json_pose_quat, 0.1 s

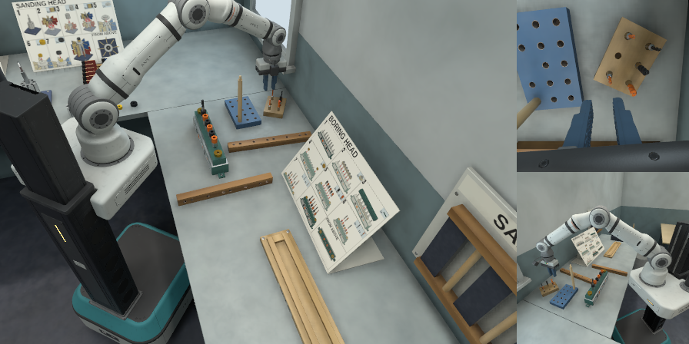R 641 -329 145, -1 1 -100, 67 -74 -1, 22. Base. Camera -568 -759 1019, 64 24 -73, 39 -92 4
{"arm": {"position": [0.641, -0.329, 0.145], "rotation": [0.004, -0.933, -0.359, 0.003], "gripper": 0.022}, "base": [0.000, 0.000, 0.000]}

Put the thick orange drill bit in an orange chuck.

{"arm": {"position": [0.658, -0.362, 0.121], "rotation": [0.001, -0.933, -0.359, 0.002]}}
